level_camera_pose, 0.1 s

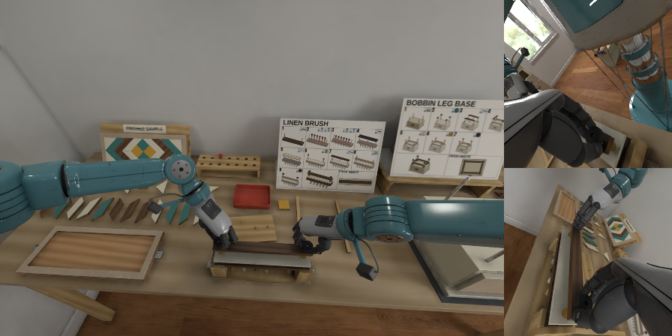R 148 504 247, 0 100 0, -83 0 56, 19, tips 16 30 124, 22 65 125, 4 63 125. L -88 501 263, -1 100 0, -84 -1 53, 19, tips 13 -29 124, 21 -65 125, 4 -62 124. Base. Camera 1424, 0 67 74, 100 0 0
R537626312500600500417500556019t500500500i500500500m500500500 L478625316499600500416499553019t500500500i500500500m500500500 B500500500

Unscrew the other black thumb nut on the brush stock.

R537626312500600499407500536004t500516495i499488497m501494498 L478625315500600500406500533004t504483495i499513496m500503499
